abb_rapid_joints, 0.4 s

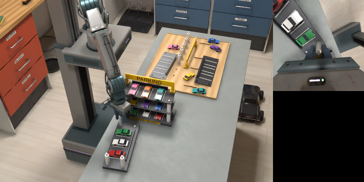R joints 68 46 14 102 -17 34 -109, 340 -435 883, 1 0 -100, -91 41 -1, 30. Torso joints 589. Base. Camera 801 -1412 2041, -26 69 -67, 95 32 -4
MoveAbsJ [68.0,45.9,14.1,102.5,-17.5,33.5,-109.4], vmax, fine, tool0;
g_MoveTo 29.9;
Set_torso [588.9];
Set_base [0.0,0.0,0.0];

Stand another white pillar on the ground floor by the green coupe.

MoveAbsJ [69.8,35.7,17.6,103.8,-14.4,42.4,-110.7], vmax, fine, tool0;
